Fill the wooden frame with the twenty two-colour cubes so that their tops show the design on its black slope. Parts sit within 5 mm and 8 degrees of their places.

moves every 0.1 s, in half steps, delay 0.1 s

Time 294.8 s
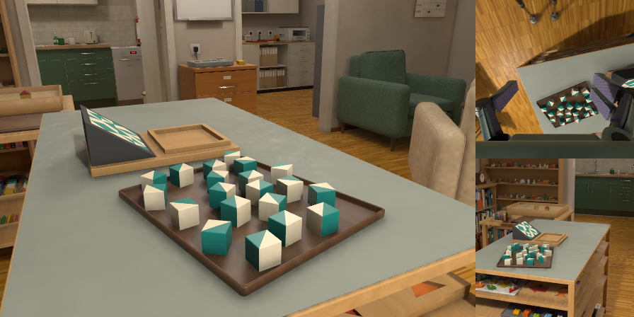C520 R422495345500600500479500598120e436471264

hold
B503503503
B510509510
B520518519
B530528528
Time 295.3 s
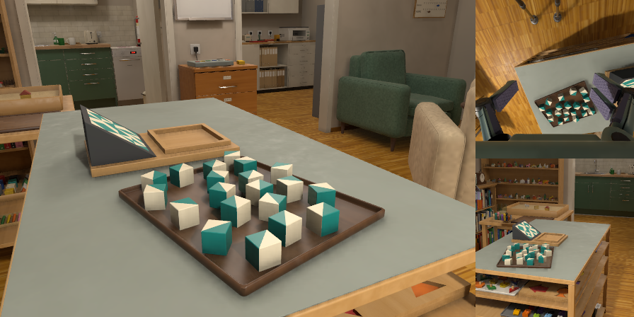C520 R424495354500600501476499597120e440471271

B537535535
B541539540
B541539540
B539537538
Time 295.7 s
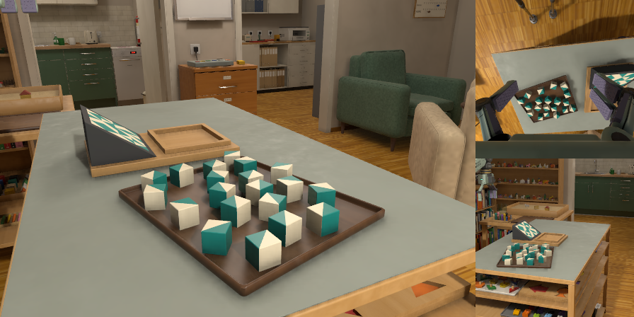C520 R428495386500600500465500594120e453471303

B534533534
B527525526
B517516517
B507507507
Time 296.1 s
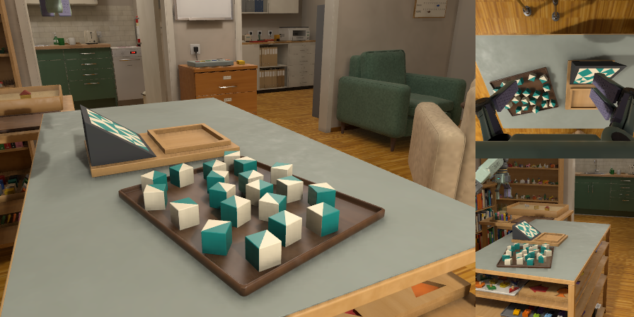C520 R429495405500600500459500591120e460471328

hold
hold
hold
hold
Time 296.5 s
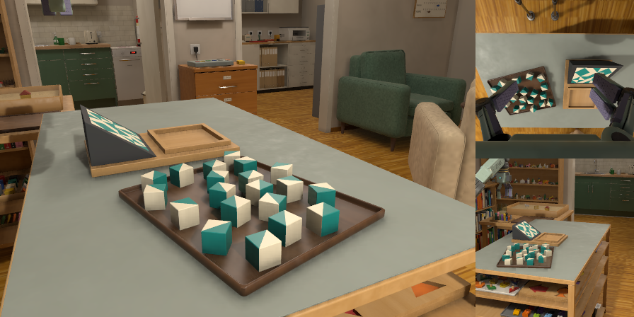C520 R429495405500600500459500591120e460471328

hold
hold
R510516493500504500460
R522536486500510500460
R538560477500512500460
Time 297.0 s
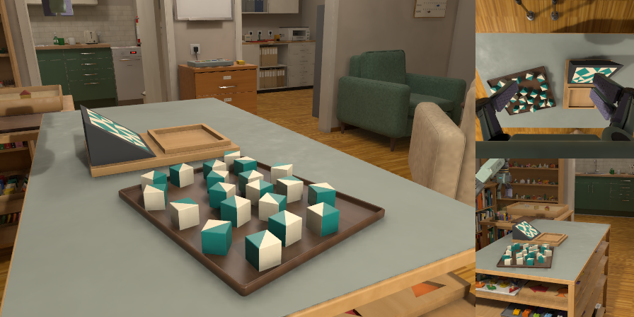C520 R431498403500600500462500592114e461473326

R546574471500514500460
R556586467500514500460e512558442
R557588466500514500460e507558440
R557590465500514500460e500554439
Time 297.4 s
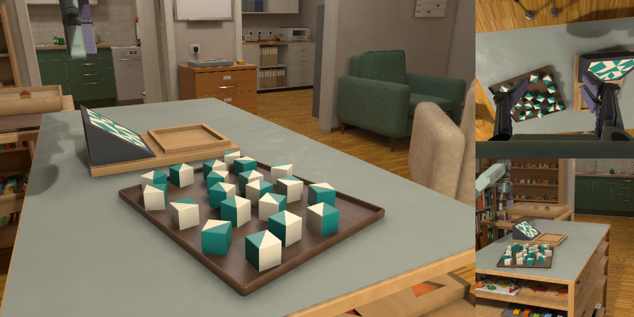C520 R440513398500600500470500595084e463485315

R557592465500514500460e483534431
R557590465499514498500e478528435
R558590464499514498500e484540444
R556584467500514500500e491550454
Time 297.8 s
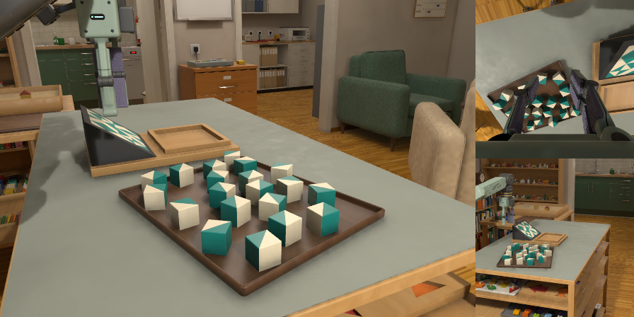C520 R452532391500600500480500598048e460493302

R551578471500514500500
R542566475499514498500
R532552479501512497500
R522534486501508497500
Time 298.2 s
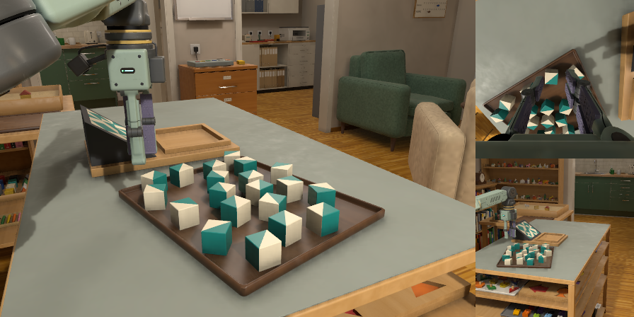C520 R462548385500600500490500600040e459502296

R514524492500506500500
R507514497
R504510498
hold
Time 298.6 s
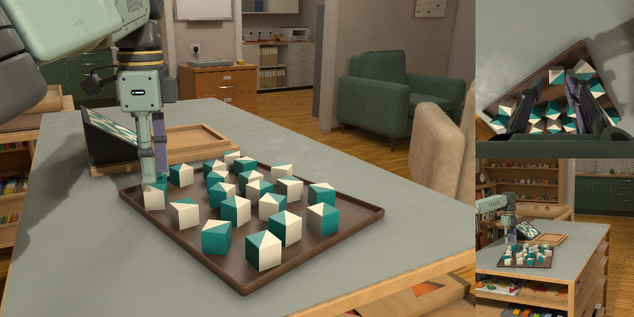C520 R464552383500600500493500600040e458504294

R498502501
hold
R500500500
hold
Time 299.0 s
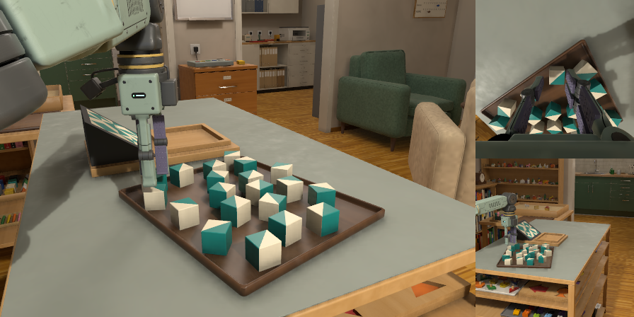C520 R464552383500600500493500600040e458504294

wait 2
R502516504
R503530507502500499500
R501530508
R500518504
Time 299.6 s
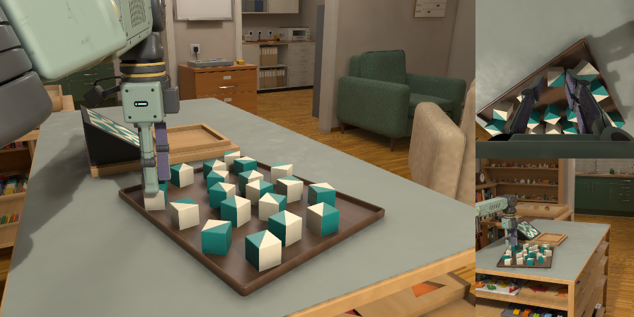C520 R465557384500600501493499600040e459506295

R500506500
hold
hold
R500500500500500500489
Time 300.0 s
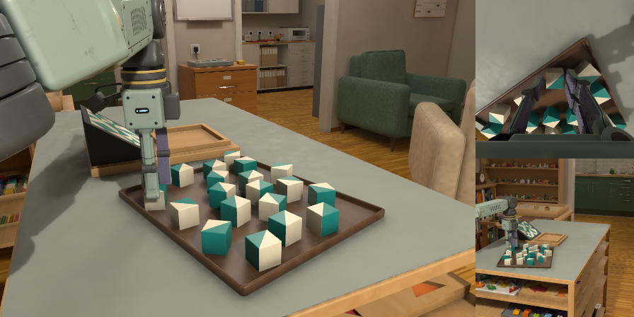C520 R465557384500600501493499600040e459507294

hold
hold
hold
hold
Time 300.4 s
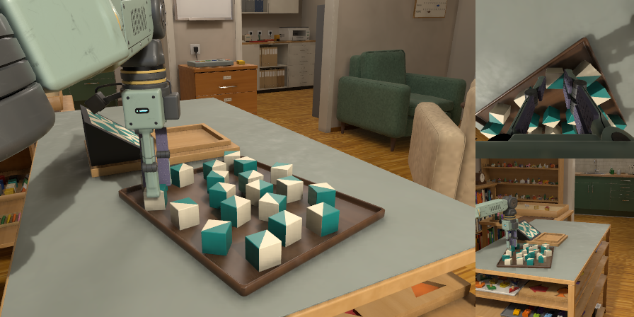C520 R465557385500600501493499600031e459507294

hold
R500500500500500500496
hold
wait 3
R500484500
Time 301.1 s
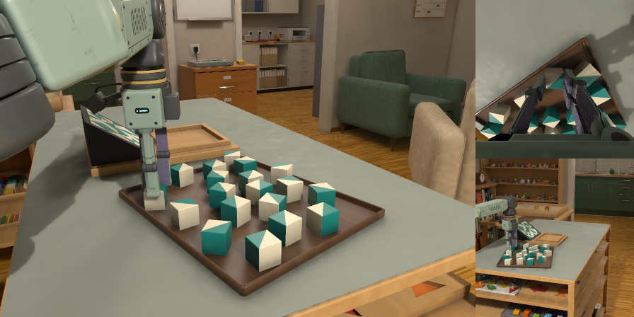C520 R465557385500600501493499600031e459507294

R500466500
R500450500
R499446503498498501500
R500450520498496501500
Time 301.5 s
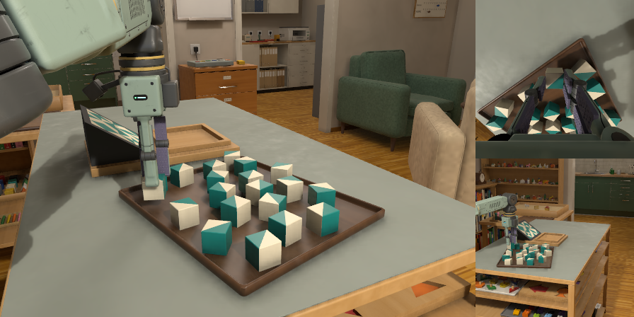C520 R464548385500600500493500600031e459502295

R503456542500494500500
R506466569500492500500
R506476589499490498500
R507490602499490498500
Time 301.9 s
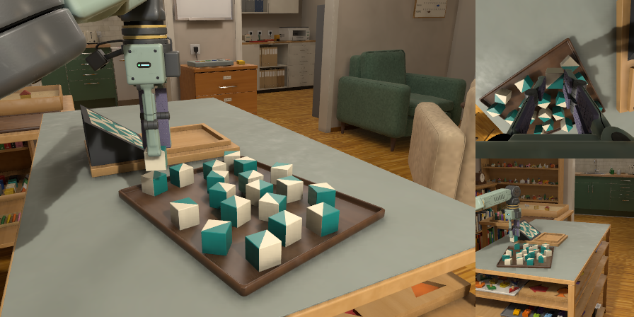C520 R465541397500600499487500599031e465497309

R508498608502490499500
R507500611502492499500
R507500612502490499500
R506500615502490499500
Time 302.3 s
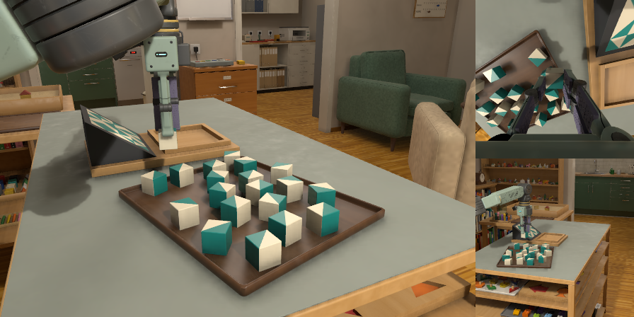C520 R467541420500600499480501598031e471494331

R507502612502490499500
R507502612502490499500
R507500612502490499500
R507500612502490499500
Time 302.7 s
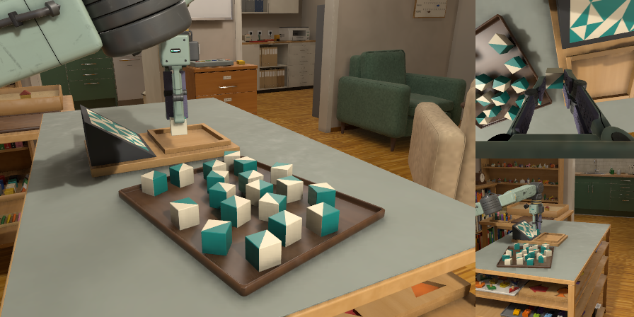C520 R468541440500600499474501597031e472494354

R509500612502490499500
R508502610503490497500
R508502610503490497500
R507502606502490499500
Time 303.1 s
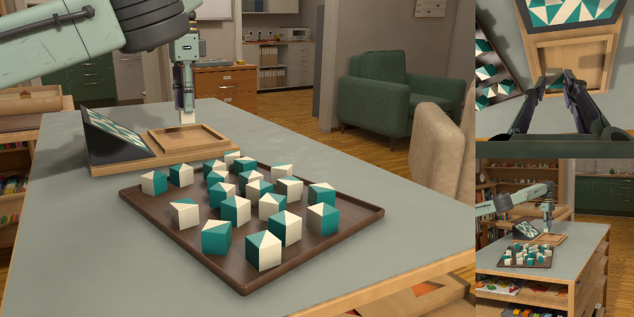C520 R469541463500600499468501595031e467495377

R507502597502490499500
R507508582502492499500
R507512567501492497500
R506512543501494497500
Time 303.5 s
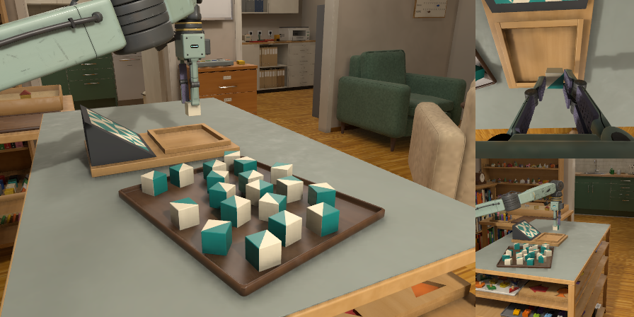C520 R470542483500600499461501592031e458497395

R505510526502496499500
R503510512
R502512504
hold
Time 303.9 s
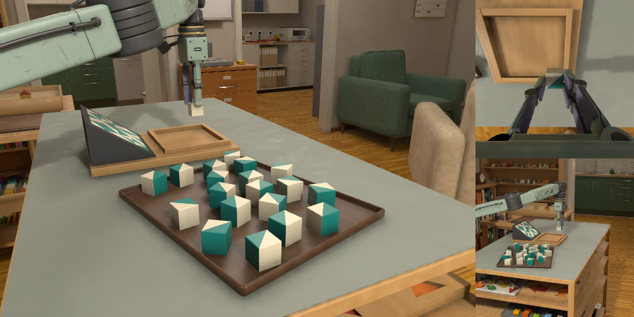C520 R471543487500600500460500591031e456499399

R502504499
hold
hold
hold
R501512502
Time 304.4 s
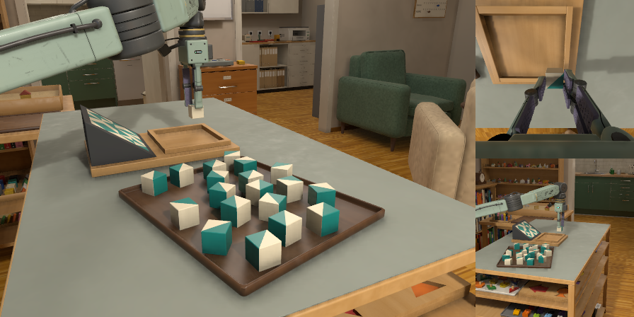C520 R471544487500600500460500591031e457499399

R502524504
R502530504
R502524504
R501520502502500499500
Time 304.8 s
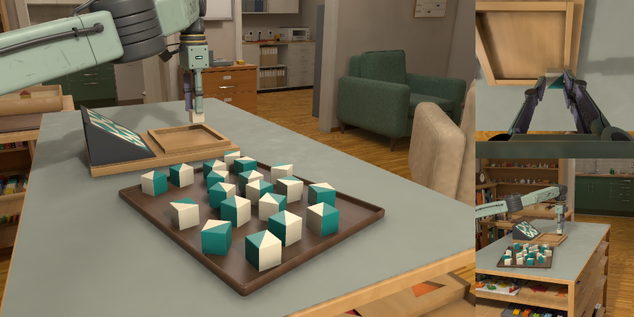C520 R471549487500600500460500591031e457501399

R502518504
R503512503
R502508504
R501510502
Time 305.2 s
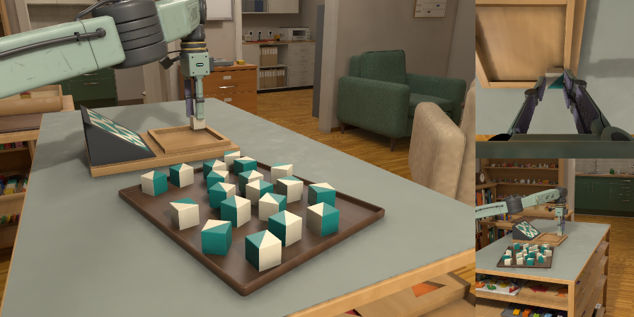C520 R471552488500600500459500591031e457503399

R501516502500500500510
R502512499500500500508
hold
R500500500
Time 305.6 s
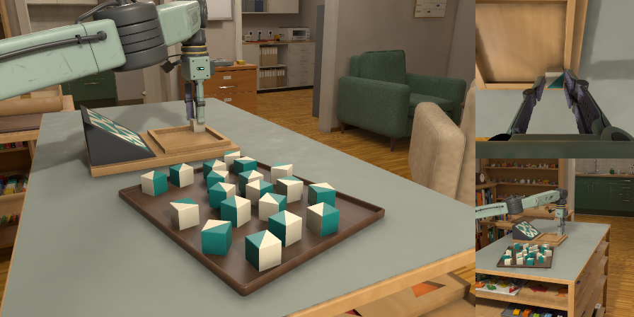C520 R472554488500600500459500591039e458504399

hold
hold
R500478500
R501458497500502500500
R504456485500512500500
